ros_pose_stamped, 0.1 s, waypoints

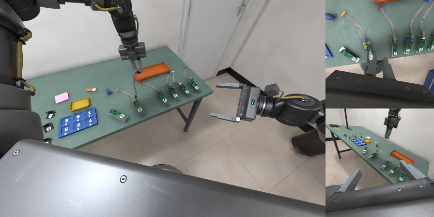R 424 -138 250, 26 92 -30, 90 -11 43, 110. L 569 229 232, 0 -8 -100, 28 -96 8, 17. Camera 121 14 575, 56 11 -82, 19 -98 0
right_pose: {position: {x: 0.4244, y: -0.1385, z: 0.2500}, orientation: {x: -0.515, y: -0.622, z: -0.540, w: 0.236}}
right_gripper: {position: 0.1100}
left_pose: {position: {x: 0.5691, y: 0.2287, z: 0.2316}, orientation: {x: 0.989, y: 0.144, z: -0.007, w: 0.040}}
left_gripper: {position: 0.0168}

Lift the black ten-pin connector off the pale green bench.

right_pose: {position: {x: 0.4241, y: -0.1384, z: 0.2502}, orientation: {x: -0.515, y: -0.622, z: -0.540, w: 0.236}}
left_pose: {position: {x: 0.5671, y: 0.2193, z: 0.2356}, orientation: {x: 0.952, y: 0.298, z: -0.021, w: 0.061}}
left_gripper: {position: 0.0002}
